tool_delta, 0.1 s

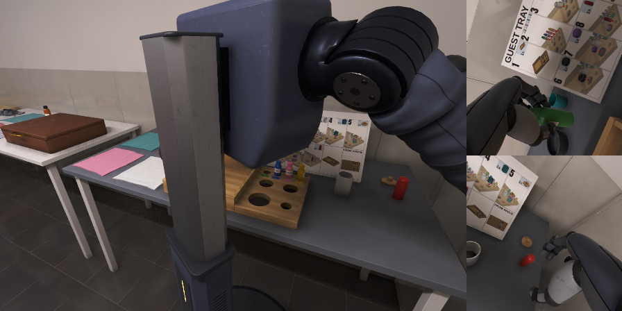R 533 251 631, 0 100 0, 57 0 82, 54, tips 15 12 124, 24 82 126, 7 81 126, -10 41 66, -22 39 60. L 109 365 972, -12 89 44, -78 19 -60, 24, tips 15 -26 124, 21 -65 125, 4 -65 125, -13 -58 121, -28 -61 109. Base. Camera 534, -1 43 90, 100 2 0

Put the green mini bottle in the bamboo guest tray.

R500500500500500500501t500500500i500500500m500500500r500500500l500500500 L528509486492497485485t501484496i500510497m500506498l500500500 B500500500
